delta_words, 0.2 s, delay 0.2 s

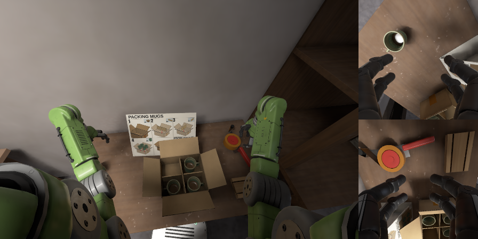R 355 639 358, 1 100 0, 6 0 -100, 39, tips 18 -28 147, 18 28 146, -18 28 146, -18 -28 146. L -432 660 329, 0 100 -1, 57 1 82, 85, tips 19 51 147, 18 -51 147, -18 -50 147, -18 51 147. Base. Head 5 52. Camera 897, 0 79 61, 100 0 0

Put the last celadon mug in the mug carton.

R up 3 near 7 tipaway 0 open 1t500500500i500500500m500500500r500500500 L up 3 near 7 tipaway 0 open 1t500500500i500499500m500500500r500500500 B418484502 E500500
